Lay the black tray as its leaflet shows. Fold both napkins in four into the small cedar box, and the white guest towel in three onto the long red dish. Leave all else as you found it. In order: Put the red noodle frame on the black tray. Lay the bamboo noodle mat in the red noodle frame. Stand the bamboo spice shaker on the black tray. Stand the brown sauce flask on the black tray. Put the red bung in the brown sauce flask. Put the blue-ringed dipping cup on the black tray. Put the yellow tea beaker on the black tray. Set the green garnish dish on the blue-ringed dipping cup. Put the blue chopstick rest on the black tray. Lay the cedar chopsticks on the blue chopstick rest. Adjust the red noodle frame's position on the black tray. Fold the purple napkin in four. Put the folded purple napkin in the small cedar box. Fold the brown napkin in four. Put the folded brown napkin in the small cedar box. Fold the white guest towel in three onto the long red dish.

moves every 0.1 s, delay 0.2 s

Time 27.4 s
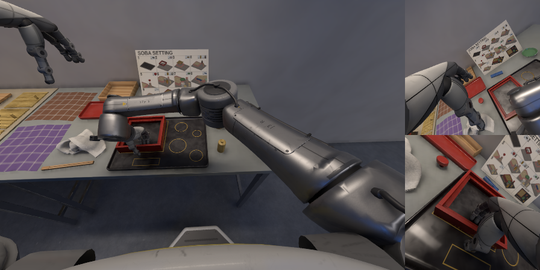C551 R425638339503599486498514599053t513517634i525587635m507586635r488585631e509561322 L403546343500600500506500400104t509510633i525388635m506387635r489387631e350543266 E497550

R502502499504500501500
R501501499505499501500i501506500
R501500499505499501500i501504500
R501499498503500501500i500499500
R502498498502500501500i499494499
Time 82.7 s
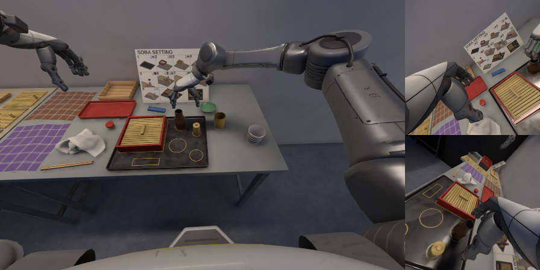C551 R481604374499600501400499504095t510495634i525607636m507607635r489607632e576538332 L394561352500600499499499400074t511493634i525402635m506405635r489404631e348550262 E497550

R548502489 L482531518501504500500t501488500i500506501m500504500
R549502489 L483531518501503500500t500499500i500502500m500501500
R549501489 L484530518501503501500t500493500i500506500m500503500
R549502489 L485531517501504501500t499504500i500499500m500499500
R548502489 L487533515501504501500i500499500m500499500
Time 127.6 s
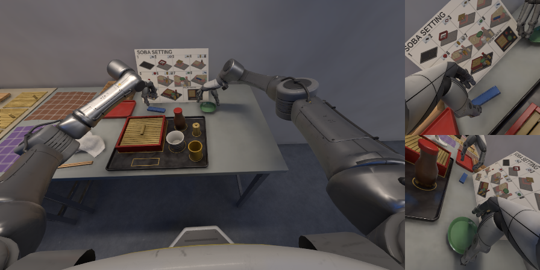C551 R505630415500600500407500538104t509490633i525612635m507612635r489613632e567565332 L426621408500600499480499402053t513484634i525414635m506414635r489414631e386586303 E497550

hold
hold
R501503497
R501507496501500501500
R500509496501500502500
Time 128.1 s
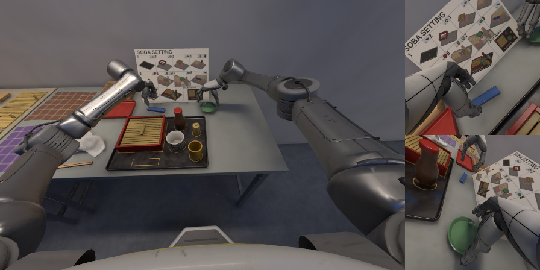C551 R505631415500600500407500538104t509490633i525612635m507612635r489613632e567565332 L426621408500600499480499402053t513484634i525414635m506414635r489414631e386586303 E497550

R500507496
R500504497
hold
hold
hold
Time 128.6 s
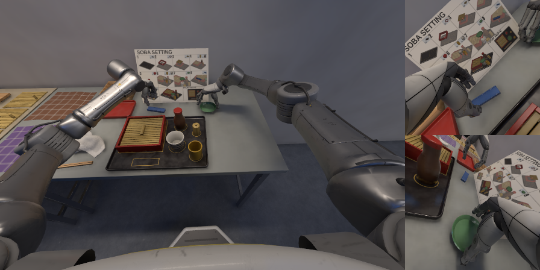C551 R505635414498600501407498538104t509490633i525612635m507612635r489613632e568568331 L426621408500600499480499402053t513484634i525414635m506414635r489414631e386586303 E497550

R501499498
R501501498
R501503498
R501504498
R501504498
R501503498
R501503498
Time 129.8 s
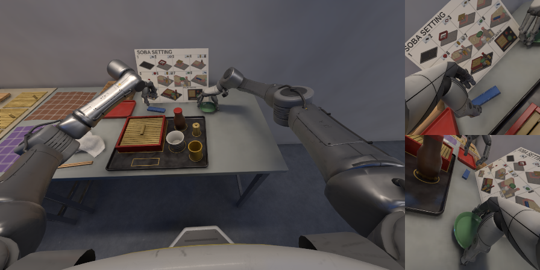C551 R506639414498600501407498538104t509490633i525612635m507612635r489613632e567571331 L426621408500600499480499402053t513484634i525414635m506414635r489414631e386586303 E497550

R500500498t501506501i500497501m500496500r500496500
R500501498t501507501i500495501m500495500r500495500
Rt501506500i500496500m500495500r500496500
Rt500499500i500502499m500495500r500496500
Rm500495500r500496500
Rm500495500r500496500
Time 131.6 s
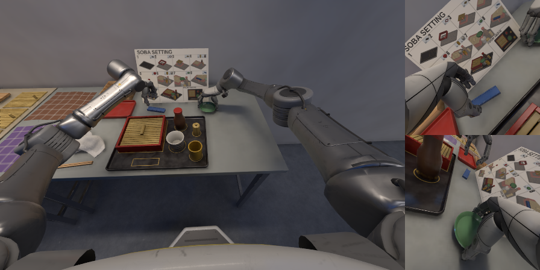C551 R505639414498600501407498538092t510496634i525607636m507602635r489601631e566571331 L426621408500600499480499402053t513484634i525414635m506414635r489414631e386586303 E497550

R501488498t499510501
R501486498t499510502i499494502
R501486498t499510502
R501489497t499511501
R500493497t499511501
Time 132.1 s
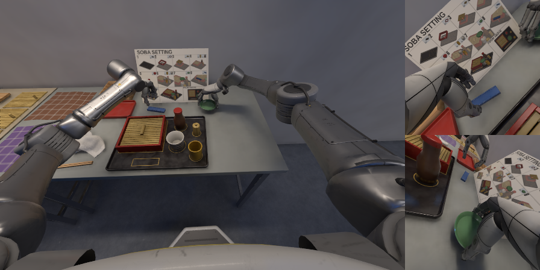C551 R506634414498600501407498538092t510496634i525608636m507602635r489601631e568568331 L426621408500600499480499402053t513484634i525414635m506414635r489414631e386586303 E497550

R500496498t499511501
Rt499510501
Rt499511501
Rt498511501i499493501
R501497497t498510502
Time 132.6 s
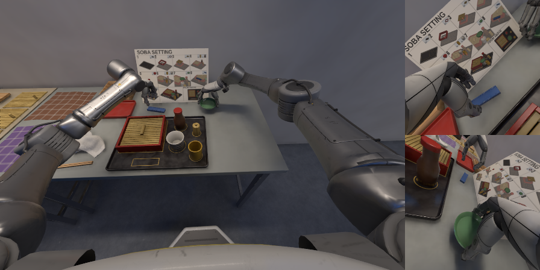C551 R505632414498600501407498538092t510497634i525608636m506602635r489601631e569566332 L426621408500600499480499402053t513484634i525414635m506414635r489414631e386586303 E497550

R501493495500499500500t498510502
R502487493t498511501
R503481490500499500500t498512501
R504476487501498500500t498512501
R504473483501497501500t498511501
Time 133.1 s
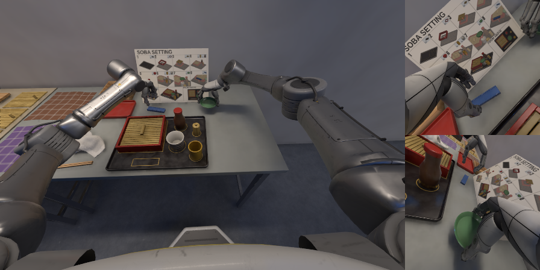C551 R506629412498600501407498537092t510496634i525607636m506602635r489601631e571564332 L426621408500600499480499402053t513484634i525414635m506414635r489414631e386586303 E497550

R504472479500497501500t498511501
R503476475499496500500t498511501
R502482471499495500500t498511501
R500488467499494500500t498511501
R500493465499494500500t498510501
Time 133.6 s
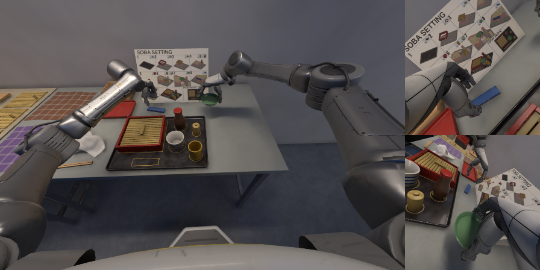C551 R507616402498600502405497531091t510497634i525607636m506602635r489601631e584554330 L426621408500600499480499402053t513484634i525414635m506414635r489414631e386586303 E497550

R500496465499494500500t498510501
R500497465499494500500t497510501
R499496465499494500500t497511501
R499496466499494500500t497511501
R499496465499494500500t497511501
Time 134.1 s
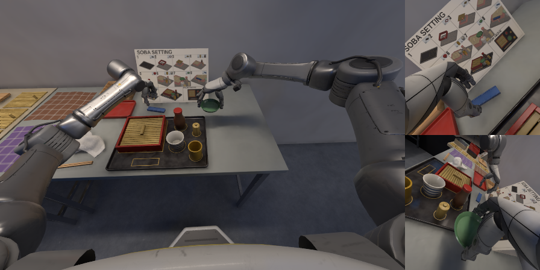C551 R507613384498600502402498521091t510497634i525607636m506602635r489601631e596548325 L426621408500600499480499402053t513484634i525414635m506414635r489414631e386586303 E497550

R498497465499494500500t497510501m501495500
R494497466499494500500t497510501
R489497468500494500500t497510501
R483497471500495500500t497511501
R478497475499497500500t497511501
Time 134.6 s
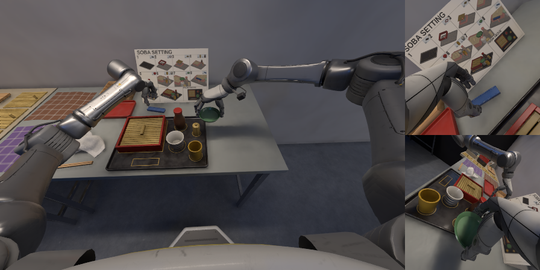C551 R505612366498600501401498510091t510497634i525607636m507602635r489601631e602544322 L425621408500600499480499402053t513484634i525414635m506414635r489414631e386586303 E497550

R473498480499498500500t497511501
R470499483t497511501
R469499484500498501500t497511501
R469498485t497511501
R470498486500499500500t497511501
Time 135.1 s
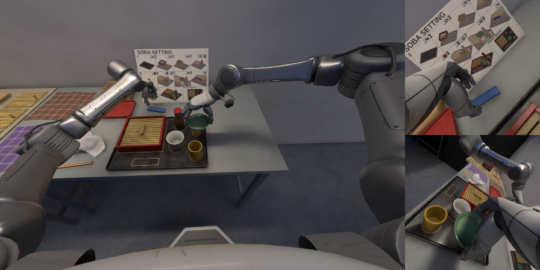C551 R491612355498600501400498505091t510497634i525607636m507602635r489601631e596540325 L426621408500600499480499402053t513484634i525414635m506414635r489414631e386586303 E497550

R470498486500499500500t497511501
R470499486t497511501
R470501486500499501500t497511501
R476507489t497511501
R483513492501499500500t497511501m500495500
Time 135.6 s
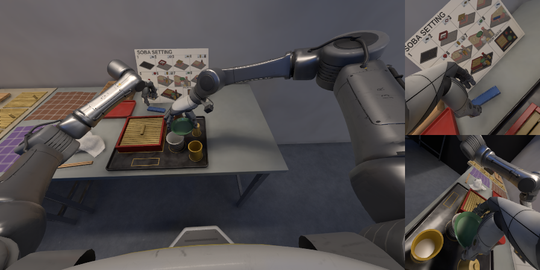C551 R474612347498600500400498503091t510497634i525607636m507602635r489601631e582538330 L426621408500600499480499402053t513484634i525414635m506414635r489414631e386586303 E497550

R490515495t497510501
R495512497t497510501
R499506498500500501500t497511501
Rt497511501
R501498499t497511501
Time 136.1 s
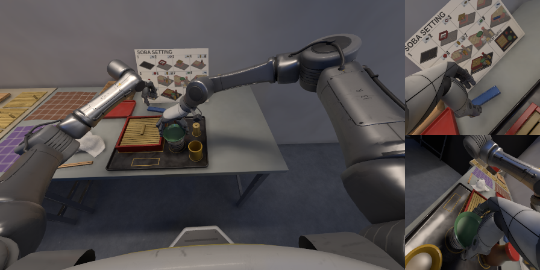C551 R467619345498600501400498502091t510497634i525607636m507602635r489601631e573540332 L426621408500600499480499402053t513484634i525414635m506414635r489414631e386586303 E497550

Rt497511501i500494501
Rt497511501
Rt497511501
R501499499t497511501
R501499500t497510501
Rt497510501
Rt497511501
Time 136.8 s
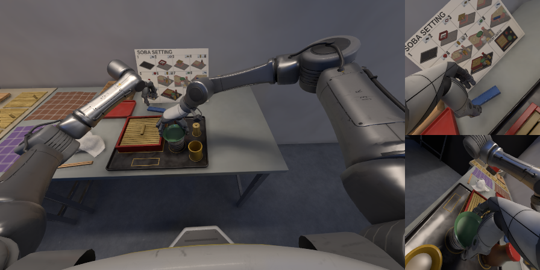C551 R467619345497600501400497502091t510497634i526607636m507602635r489601631e573541332 L426621408500600499480499402053t513484634i525414635m506414635r489414631e386586303 E497550

Rt497511501
Rt497511501
R501499499t497510501
R501501499t497510501
R501502498t497511501
R501502498t497511501
R501502499t497511501
R501502499t497510501
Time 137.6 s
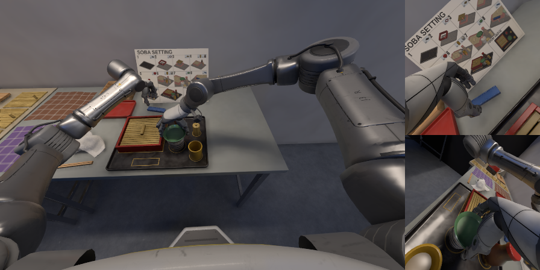C551 R467620345497600501400497502091t510497634i526607636m507602635r489601631e573541333 L426621408500600499480499402053t513484634i525414635m506414635r489414631e386586303 E497550

R501502499t497510501
R501501499t497511501
R501501498t497511501
R501502498t497511501
R501502499t497510501
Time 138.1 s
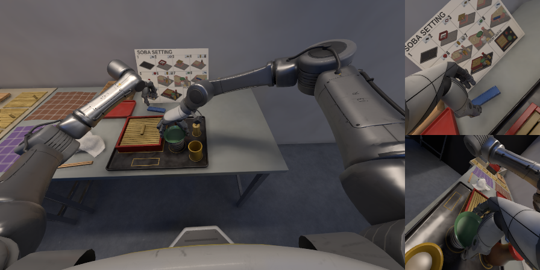C551 R467621345497600501400497502091t510497634i526607636m507602635r489601631e573543333 L426621408500600499480499402053t513484634i525414635m506414635r489414631e386586303 E497550

R501502499t497510501
R501502499t497511501
R501502499t497511501i499495501
R501501499t497510501
R501502498500501500500t497510501
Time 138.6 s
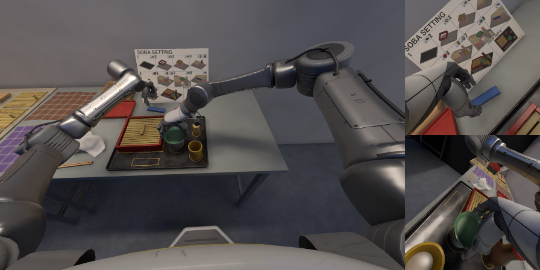C551 R467623345497600501400497502091t510497634i526607636m507602635r489601631e573544333 L426621408500600499480499402053t513484634i525414635m506414635r489414631e386586303 E497550

Rt497510501
R501499499t497510501
Rt497510501
R501499499t497510501
Rt497510501
Rt497510501
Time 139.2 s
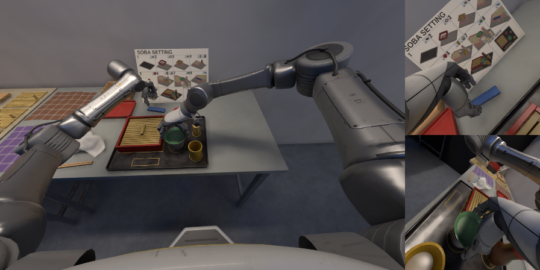C551 R467624345497600500400497503093t510496634i526608636m507603635r489601631e573544333 L426621408500600499480499402053t513484634i525414635m506414635r489414631e386586303 E497550

Rt497510501
Rt497510501
Rt499505501i500497501m500498500
Rt500499500i500501500m500501500
Rr500501500
hold
Rt500499500i500501500m500501500r500502500
Rm500502500r500503500
Rt499495500i500503500m500506500r500506500
Ri499502500m500509500r500509500
Rm499507500r500508500
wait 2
Ri500501500
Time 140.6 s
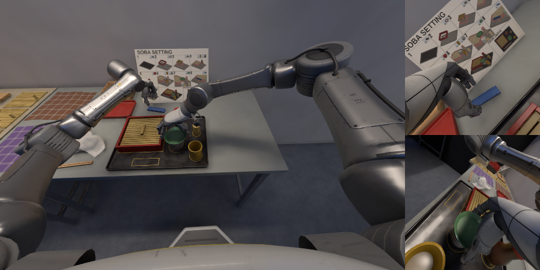C551 R467624345497600500400497503104t509490633i525612635m507612635r489612632e573544333 L426621408500600499480499402053t513484634i525414635m506414635r489414631e386586303 E497550

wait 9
R501498499
R501496499
R501492498
R500490498
R500489499
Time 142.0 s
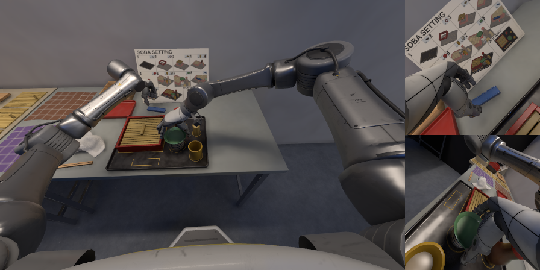C551 R467623345497600500400497503104t509490633i525613635m506613635r489613632e573543333 L426621408500600499480499402053t513484634i525414635m506414635r489414631e386586303 E497550

R501489499
R501491499
R501494499
hold
hold
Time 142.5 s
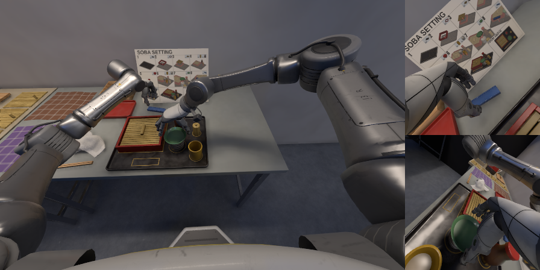C551 R467618345497600501400497503104t509490633i525613635m506613635r489613632e573540332 L426621408500600499480499402053t513484634i525414635m506414635r489414631e386586303 E497550

hold
R501493499 L501501500t500498500i500503500m500503500r500503500
R501485499 L501503500t500496500m500501500
R505478499 L502505501t500499500i500501500r500501500
R511475498500499499500 L502507502501500500500t500499500i500501500m500501500r500501500
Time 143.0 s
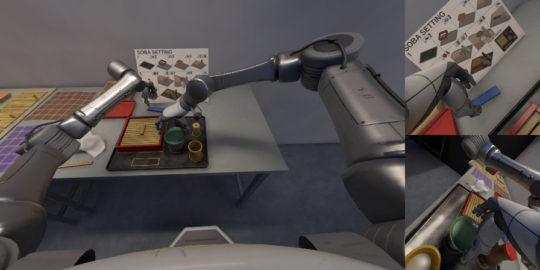C551 R467616345497600500400497503104t509490633i525613635m506613635r489613632e573539332 L426622408500600499480499402051t513483634i525416635m506416635r489415631e386586303 E497550

R522477499 L503509503
R532482501500498500500 L503511503501500500500
R536485501500498500500 L503511503
R537486500499498499500 L502511503501499500500
R537486500499498499500 L502511502
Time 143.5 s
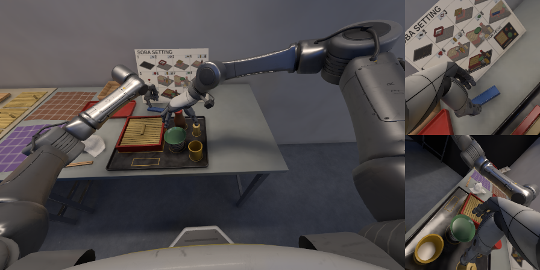C551 R478605346498600501400498500104t509490633i525613635m506613635r489613632e583533329 L426627410500600500480500402048t513481634i525417635m506417635r489417632e389589304 E497550

R536486500500498499500 L501512501501500500500
R536487501500498499500 L500512500
R536486501499498499500 L500511499
R533487500 L501510499
R529489500499499499500 L501509499
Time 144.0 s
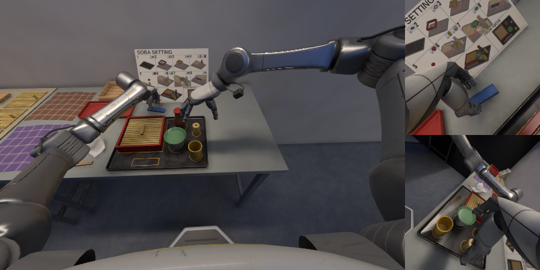C551 R497597346499600501400499497104t509490633i525613635m506613635r489613632e600532322 L427634412500600501480501402048t513481634i525417635m506417635r489417632e391592303 E497550

R523492500500499499500 L500507499
R516494500500499499500 L500505499
R508496500
hold
R500499499
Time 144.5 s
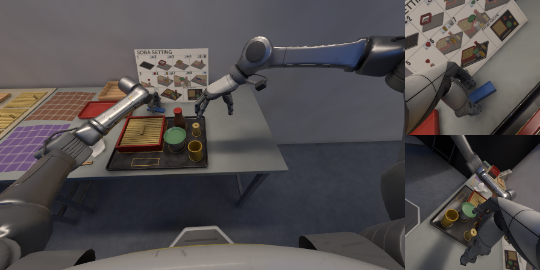C551 R510592347500600501400500495104t509490633i525613635m506613635r489613632e611531315 L427638412500600501480501402048t513481634i525417635m506417635r489417632e392594303 E497550

hold
hold
L500499499
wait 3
L500500498r500502500
L500501498t500495499i500503500m500501500
L500501499t500498500i500501500
L500501499t500498500i500501500
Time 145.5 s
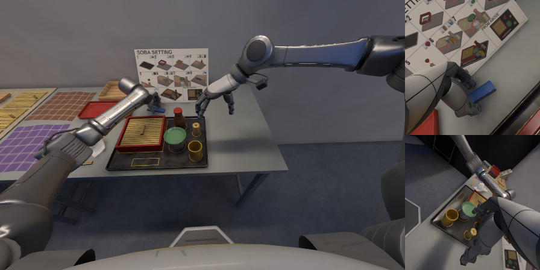C551 R510592347500600500400500495104t509490633i525613635m506613635r489613632e611530315 L427639412500600501480501402048t513481634i525417635m506417635r489418632e392594303 E497550

L500502499t500501500m500502500
L500502499i500501500
L500502499m500501500
L500503498
L500499499
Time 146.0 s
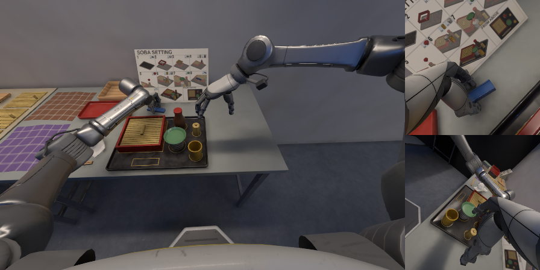C551 R510592347500600501400500495104t509490633i525613635m506613635r489613632e611531315 L427640412500600501480501402043t514479634i525419635m506420635r489419632e392595303 E497550

L500499499
hold
hold
hold
hold
Li500501500r500501500
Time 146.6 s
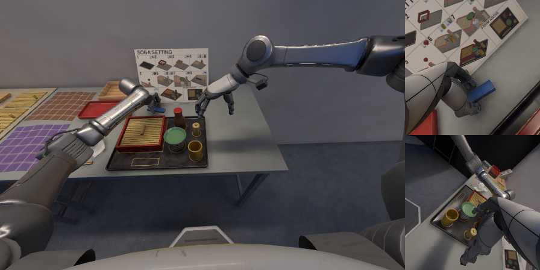C551 R510592347500600500400500495104t509490633i525613635m506613635r489613632e611531315 L427640412500600501480501402043t514479634i525420635m506420635r489419632e392595303 E497550

Lt501497500i500505500m500504500r500505500
Lt501496500i500505500r500505500
Li500505500m500504500r500506500
Lt501497500i500505500m500504500r500506500
Lt501497500i500505500m500504500r500506500
Lt501497500i500505500m500504500r500506500
Lt501496500i500505500m500504500r500506500
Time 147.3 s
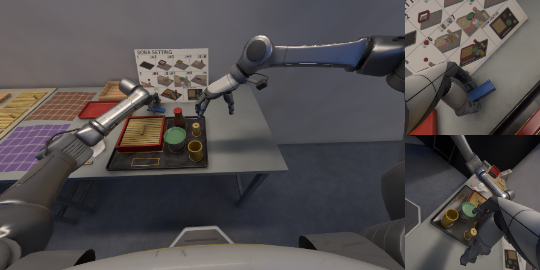C551 R510592347500600500400500495104t509490633i525613635m506613635r489613632e611531315 L427640412500600501480501402034t514476634i525427635m506425635r489426632e392595303 E497550

Li500505500m500504500r500506500
Lt500501500i500503500m500504500r500501500
Li500500499m500504500
Lm500504500
L500500498m500502500
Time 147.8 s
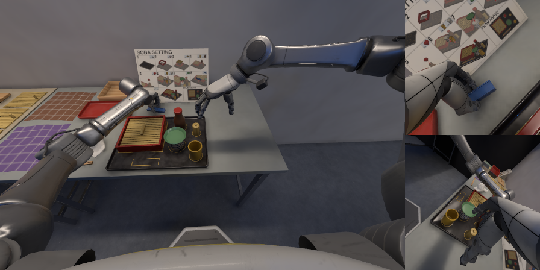C551 R510592347500600500400500495104t509490633i525613635m506613635r489613632e611531315 L427640412500600501480501402026t514474634i525432636m506431635r489433632e392595303 E497550

Lt501494500i499504500m500500499r500502499
Lt501489498i499506499m500501499
Lt501486497i499508498m500503498r500502499
Lt501486497
Lt501486497i499508498m500504499
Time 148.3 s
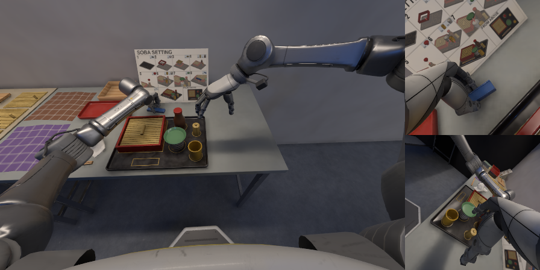C551 R510592347500600501400500495104t509490633i525613635m506613635r489613632e611531315 L427640412500600501480501402024t515473634i525433635m506433635r489433631e392595303 E497550

Lt501487497
Lt501486497
Lt501486497
Lt501486497
Lt501486497
Lt501486497
Lt501486497
L500499499t501486497
L500498499t501486497
L500497499t500486497
L500493499t500486497
L500489499t500486497
L500488499t500486497
L500488499t500486497
L501490499t500486497
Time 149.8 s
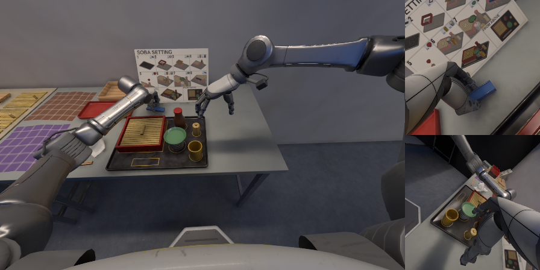C551 R510592347500600500400500495104t509490633i525613635m506613635r489613632e611530315 L427637412500600502480502402024t515473634i525433636m506433635r489433631e391594303 E497550

L501493499t500487497r500501500
Lt500487497
L500497499t500486497
Lt500487497
Lt500487497
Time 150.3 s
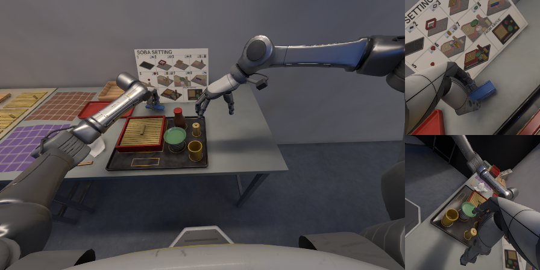C551 R510592347500600500400500495104t509490633i525613635m506613635r489613632e611530315 L427634412500600501480501402024t515473634i525433636m506433635r489433631e391592303 E497550

Lt500487497
R505498501 L500494498t500487497i499508497
R512496504 L501489498t500487497
R520495507 L501481497t500486497
R527494511 L502476495t500486497
R533492513 L506474490500498500500t500487497
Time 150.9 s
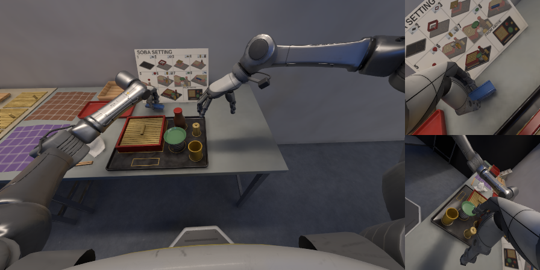C551 R512592348500600501400500495104t509490633i525613635m506613635r489613632e613531313 L427632411500600502480502402024t515473634i525434635m506433635r489433631e390592303 E497550

R536491515 L511474485500497500500t500487497
R536491515 L514477481500496500500t500486497
R536491516 L516480479501494500500t500486497
R537491516 L518482478500494499500t500486497
R537491516 L518483478500494499500t500487497
